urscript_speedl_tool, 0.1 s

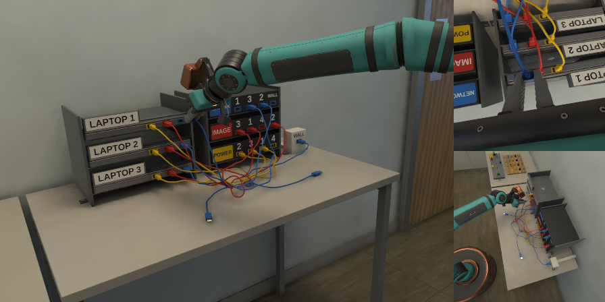R -110 230 1082, -55 60 57, -72 0 -69, 16. Camera 471, -1 30 96, 100 5 0

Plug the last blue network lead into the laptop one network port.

speedl(in_tool([-0.031, -0.030, 0.102, 0.23, 0.00, 0.18]), a=5)
rq_move(236)
